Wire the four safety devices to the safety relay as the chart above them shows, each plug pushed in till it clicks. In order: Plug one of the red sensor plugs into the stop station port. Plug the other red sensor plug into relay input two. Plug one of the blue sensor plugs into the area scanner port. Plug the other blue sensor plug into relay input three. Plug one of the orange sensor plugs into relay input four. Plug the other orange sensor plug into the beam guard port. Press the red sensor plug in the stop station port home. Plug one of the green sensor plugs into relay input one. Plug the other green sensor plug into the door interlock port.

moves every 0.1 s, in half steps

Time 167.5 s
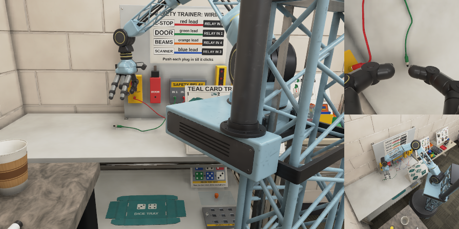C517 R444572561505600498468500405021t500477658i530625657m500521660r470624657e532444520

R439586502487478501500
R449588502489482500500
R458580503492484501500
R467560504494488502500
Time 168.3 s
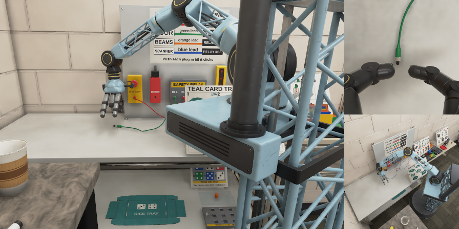C517 R430596561507599488486489402021t500477658i530625657m500521660r470624657e518469529

hold
hold
R508522499
R518548497e508524514
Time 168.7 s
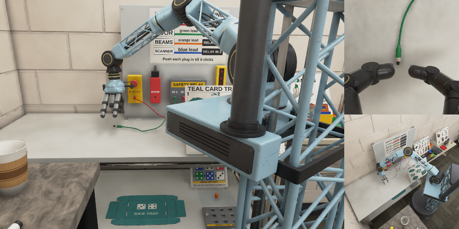C517 R431597562507599489486490402021t500477658i530625657m500521660r470624657e518470529

R523562498500502500500
R521562498500502500500
R514554497
R507544497
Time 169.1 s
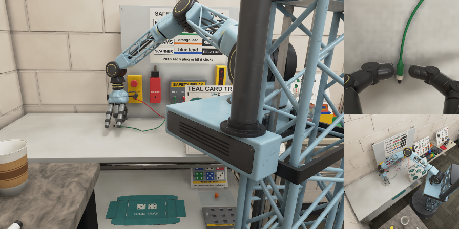C517 R435610561507599488485489402021t500477658i530625657m500521660r470624657e519476532

R504534499
R500524500
R500514500
hold
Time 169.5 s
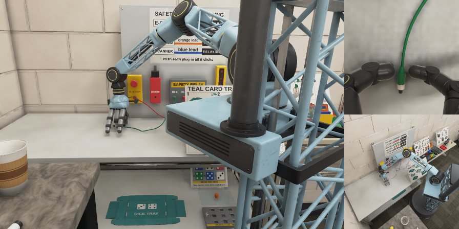C517 R435616561507599489485490402021t500477657i530625657m500521660r470624657e518479533

Rt500499501
Rt500502501m500498500
Rt500505501m500495500
Rt500504501
Rt500504501m500495500
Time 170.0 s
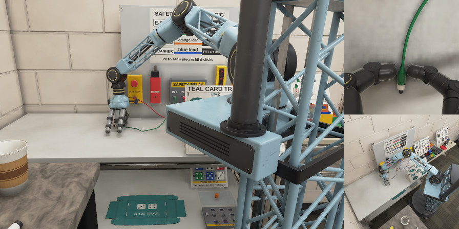C517 R435616561507599489485490402014t500481657i530625657m500518660r470624657e518479533

Rm500495500
Rt500502501m500495500
Rt500503501m500495500
Rm500495500
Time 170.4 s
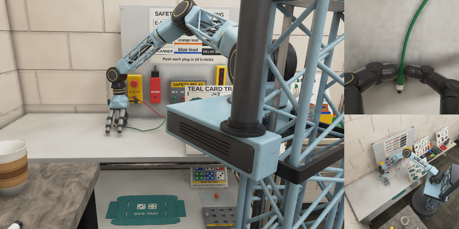C517 R435616561507599489485490402006t500483658i530625657m500513660r470624657e518479533

Rt500501499i500499501m500496498r500500501
Rt500506496i500495505m500488492r500496504
Rt500511493i500493506m500480486r500493506
Rt500511493i500493506m500482488r500493506
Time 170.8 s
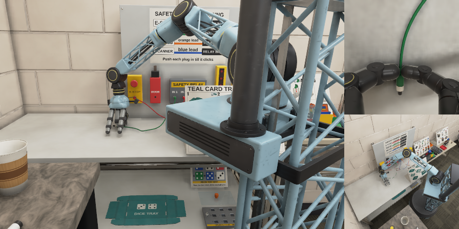C517 R435616561507599489485490402000t500485656i530621660m500509658r470622660e518479533

R500498500t500510496i500492506m500485492r500492506
R500480500t500507497i500492506m500488494r500492506
R497458497t500505498i500492506m500491496r500492506
R492446490t500503499i500495503m500494497r500493504
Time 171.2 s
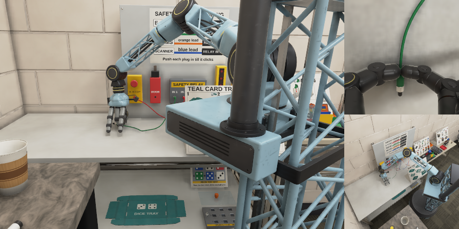C517 R435612561507599489485490402000t500486656i530612667m500509659r470612667e519476532

R488446485i500499500m500495498r500497501
R485456482i500502498m500494497r500501499
R486464486
R493482492t500505498i500501499m500492496
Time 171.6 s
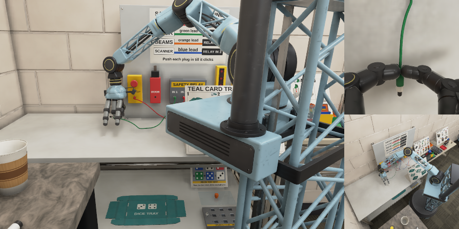C517 R432602557507599489485490402000t500486657i530611667m500509659r470611667e518470529

R499494498
Ri500499501m500491495
Rt500506497m500490494r500499501
hold
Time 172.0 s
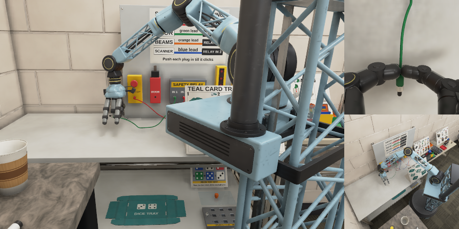C517 R432601557507599488485490402000t500486657i530611667m500508660r470611667e518469529

Rt500507496i500498502m500488493r500498502
hold
R500496500500502500500t500508496i500497502m500487493r500498501
R507472495496510501500i500499500m500486492r500499500e518488502
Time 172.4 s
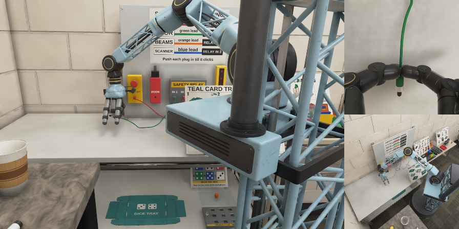C517 R432601557507599488484490402000t500486657i530610669m500508660r470610669e518469529

R513444490493518503500t500509495e539470500
R523418487491526505500t500510494i500498501m500484490r500497502
R526404484488532507500i500496502r500496503
R532398483486538508500
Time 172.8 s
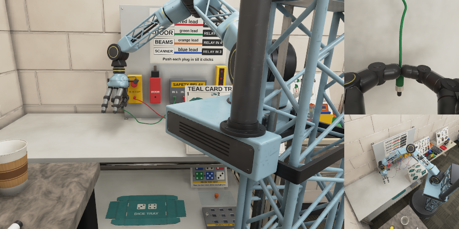C517 R436585554500598482467483407000t500486658i530607670m500508660r470607670e529459528

R540404487485542510500t500511494i500496502m500482489r500497502
R553428492482546515500
R568456499479548519500t500512493i500497502m500481488r500499500
R581492509481550522500t500513492i500497502m500480486r500499500e604462485
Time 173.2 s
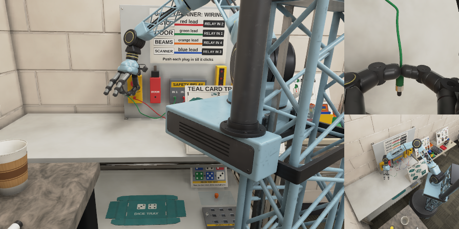C517 R446569552482595474441468426000t500486658i530603672m500508660r470604672e549446524

R589518515482552526500t500514492i500496502m500479486r500498501e590462478
R591534518485552527500m500479485r500496502e590476482
R592542527487552528500t500514491i500497502m500478484r500495502e593494492
R581544537490552530500e607520506
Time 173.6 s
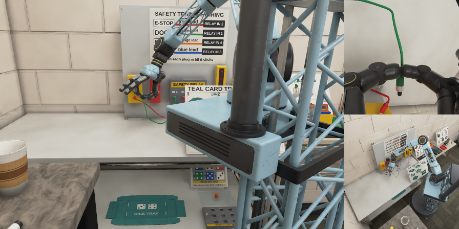C517 R464574557455586476426449456000t500487658i530600674m500508661r470600674e568440520

R567542545494550528500t500515490i500497501m500476483r500496502
R548536557497546525500
R531530563498542522500i500497501r500497502
R516524558498534518500
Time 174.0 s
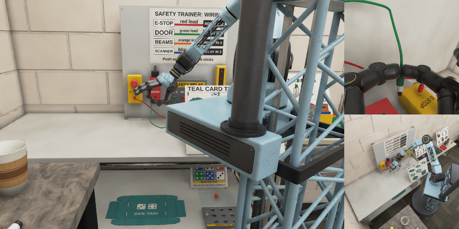C517 R475582569434575493426434485000t500487658i530596675m500508661r470597675e590451524

R509518550501526514500
R503510531502516510500
R500504511501506504500
hold
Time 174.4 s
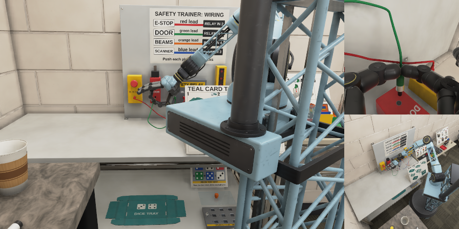C517 R476584576429570501430429494000t500487658i530595676m500508661r470595676e597459526

hold
hold
hold
R500500500
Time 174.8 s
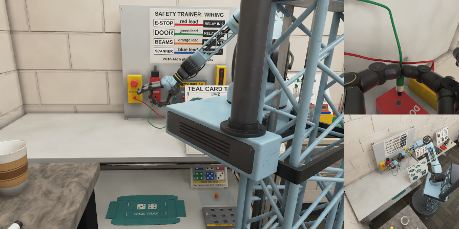C517 R476584576429570502430429494000t500487658i530595676m500508661r470595676e597459526

hold
hold
R500500506
R501498514
R500498517
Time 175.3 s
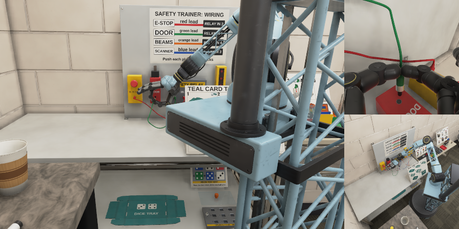C517 R476584578429570502430429494000t500487658i530595676m500508661r470595676e597459526

R499500515
R499500513
R501500513
R500500511
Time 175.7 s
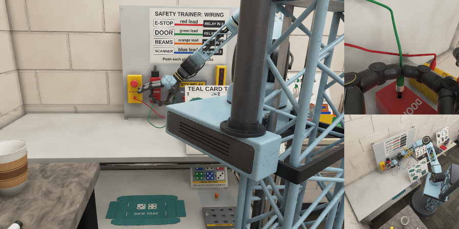C517 R476584581429570502430429494000t500487658i530595676m500508661r470595676e596460527

R499500509
R500498506502500499500
R500498506
R502496506503502501500
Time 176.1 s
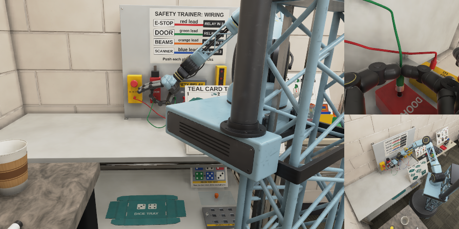C517 R476584582429571502429429493000t500487658i530595676m500508661r470595676e596460527

R505494507503502501500
R508488505506502500500
R510484505508502499500
R512484504507504502500
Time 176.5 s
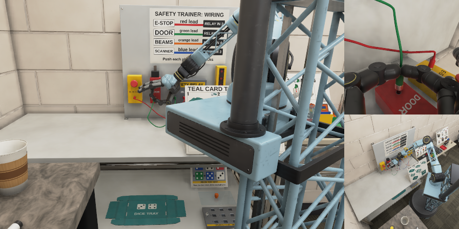C517 R476583582429570505430430492000t500487658i530595676m500508661r470595676e598459526

R511486506507504502500
R508490510
R506494515t500517489i500499501m500475482r500499500
R505496518
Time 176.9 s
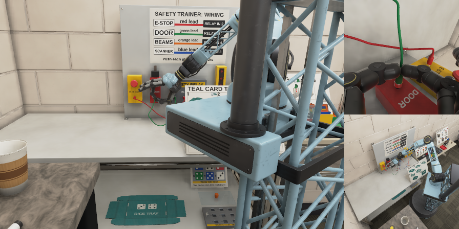C517 R478581582429570507430429491000t500486659i530595676m500508661r470595676e599458525

R505496519
R506496521
R504496522
R505494518
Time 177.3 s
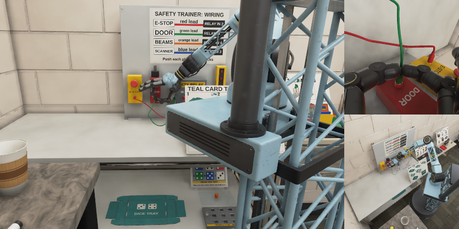C517 R478581584429570507430429491000t500487659i530595677m500508661r470594676e599459525

R505496519
R505496519
R505496518
R504498511
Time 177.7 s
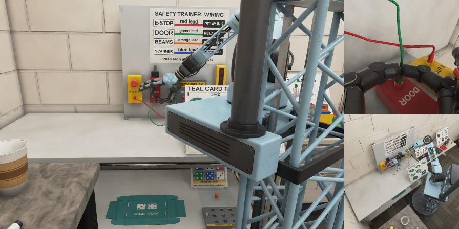C517 R478581584429570507430429491000t500487659i530595677m500508661r470594676e599459525

R503498501
R503498501
R503498501
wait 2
Rt500516489i500502499m500476483r500502499
Rt500508493i500513493m500488490r500513493
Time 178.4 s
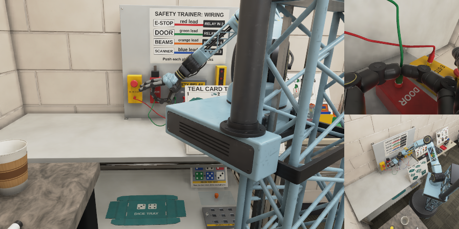C517 R478581584429570508430429491000t500487659i530595677m500508661r470594676e599459525

R503498501t500497498i500522487m500503497r500521488
Rt500493500m500509499r500523486
Rt500492500i500516489m500511500r500520486
Rt500494500i500512490m500509501
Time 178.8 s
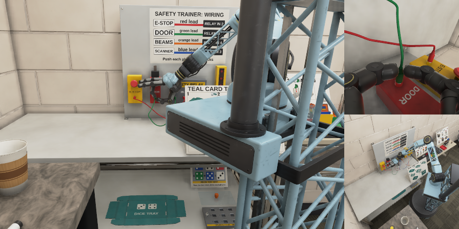C517 R478581584429570508430429491010t500482659i530616664m500515660r470619662e599458525

Rt500497499m500504500
Rt500500499m500501500
R502492493m500499500
R505474481
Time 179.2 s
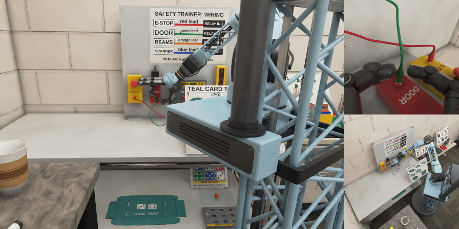C517 R478580583429570508430429491016t500479658i530624657m500519660r470624657e600458524

R514456469501500497500
R523446459501500491500
R531444452501500487500
R539444446501500480500e477398430
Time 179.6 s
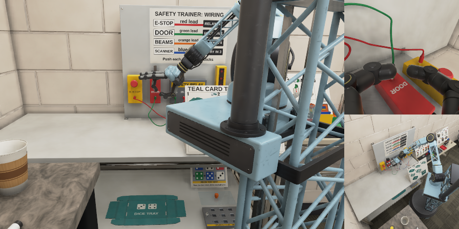C517 R483570575433573510426433490015t500480658i530624657m500518660r470624657e599443515

R547442443501500476500t500497500m500503500e475398420
R548442443502498473500t500493500m500507500e474404416
R548444441502498473500t500490501m500510500e475410413
R548444441501500474500t500488502m500512500e476418411
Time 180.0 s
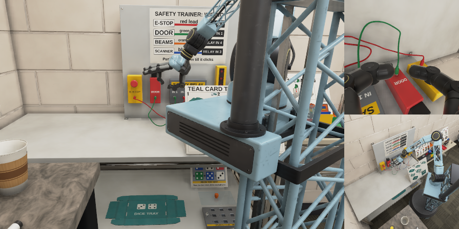C517 R493557563447584511415448488026t500475658i530625657m500524660r470624657e595422497

R547446443501500474500t500488502m500512502e480428409
R545446444501500476500t500491501e473434408
R541452450502500478500e463438411
R532462460501498480500
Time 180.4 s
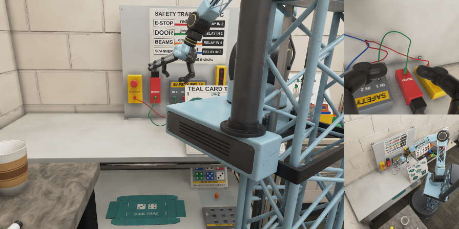C517 R502547552460591513408462488047t500464659i530625657m500535662r470624657e589407476

R520476475499498487500
R511488489498500494500
hold
R498500501499500498500
